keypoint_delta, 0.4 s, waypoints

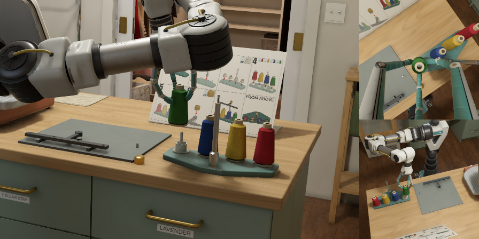R 16 343 1595, 26 95 19, 12 16 -98, 40, tips 0 -26 199, 24 14 199, -22 13 199. Base. Camera 1414, 1 25 97, 100 -6 0

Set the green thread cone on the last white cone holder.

R512511490505505479497498508t500510498i486490496m510495498 B500500500
